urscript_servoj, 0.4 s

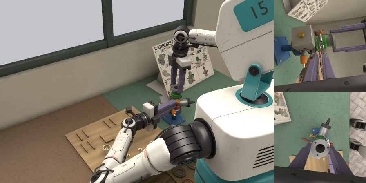R joints 107 6 -102 60 -70 90 -37, 544 -24 197, 0 0 -100, -100 0 0, 57. L joints 25 40 -42 98 -45 34 1, 497 16 139, 32 -95 0, 0 0 100, 12. Torso joints 389. Base. Camera -437 557 914, 78 -30 -55, -36 -93 1
servoj([1.8628, 0.0994, -1.7752, 1.0513, -1.2296, 1.5677, -0.6481]) # right
rq_move(142) # right
servoj([0.4344, 0.6986, -0.7404, 1.7150, -0.7925, 0.5999, 0.0214]) # left
rq_move(231) # left
set_torso([0.389])
set_base([0.000, 0.000, 0.0000])

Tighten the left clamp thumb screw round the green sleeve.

servoj([1.8625, 0.0994, -1.7749, 1.0503, -1.2298, 1.5675, -0.6500]) # right
rq_move(162) # right
servoj([0.4654, 0.6808, -0.7829, 1.7222, -0.8253, 0.5407, 0.0645]) # left
set_base([0.000, 0.000, -0.0004])
